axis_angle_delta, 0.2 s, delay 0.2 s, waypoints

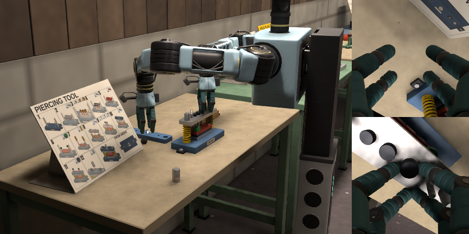R 342 -96 133, 0 1 -100, 50 -87 -1, 18, tips 19 -18 131, 19 16 131, -19 8 131, -19 -4 131. L 483 161 120, 0 0 -100, 58 -82 -1, 34, tips 18 25 131, 19 -25 131, -19 -25 131, -19 25 131. Base. Camera -237 1608 665, 37 -88 -30, -92 -38 -1

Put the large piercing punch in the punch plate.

right position: 0.0 0.0 -0.1; gripper: 3.1; thumb: 0.0 -0.6 0.0; index: 0.0 0.8 0.0; middle: 0.0 1.2 0.0; ring: 0.0 -1.4 0.0
left position: 0.0 0.0 0.0; rotation: 0.97 0.26 0.00 0.3; index: 0.0 0.0 0.0; middle: 0.0 -0.1 0.0; ring: 0.0 0.0 0.0
base: 0.0 0.0 0.0
